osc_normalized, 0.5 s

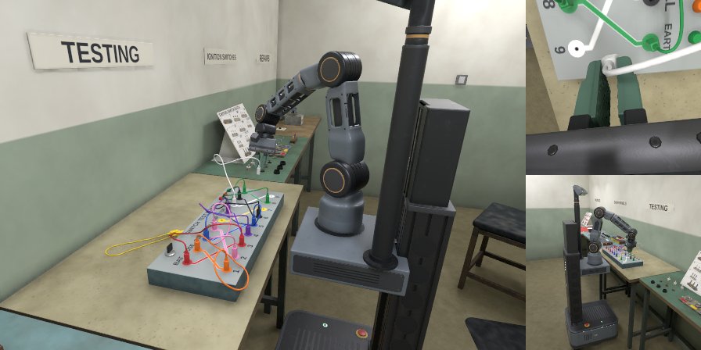R 367 -115 162, 4 33 -94, 99 13 9, 11. Base. Camera 35 958 532, 27 -90 -34, -96 -29 2

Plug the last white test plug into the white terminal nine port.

[-0.280, -0.043, -0.369, 0.262, 0.136, -0.121, 1.00, 0.000, 0.000, 0.000]
